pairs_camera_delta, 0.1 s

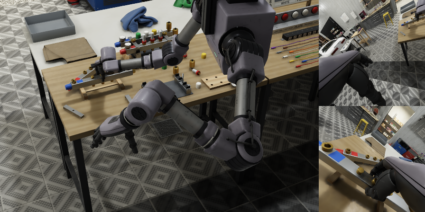R -309 -153 2221, -1 78 63, -44 -57 70, 28, tips 15 26 124, 22 69 125, 5 69 125, -12 41 57, -27 39 52. L -127 118 1280, 1 79 62, 90 26 -35, 96, tips 15 12 123, 26 -105 124, 5 -106 125, -16 -106 122, -40 -102 103. Base. Camera 1335, -1 -79 -61

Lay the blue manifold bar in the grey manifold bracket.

R: position x=-1 y=-5 z=-3 rotation rx=+0.2 ry=+0.0 rz=-0.1 grip=-15 thumb thumb_x=+3 thumb_y=+30 thumb_z=-12 index index_x=-1 index_y=-16 index_z=-5 middle middle_x=+0 middle_y=-16 middle_z=-6 ring ring_x=+0 ring_y=+0 ring_z=-1 little little_x=+0 little_y=+0 little_z=-1 | L: position x=+0 y=+0 z=+0 thumb thumb_x=+0 thumb_y=+0 thumb_z=+0 | base forward=+0 left=+0 turn_left=+0.0
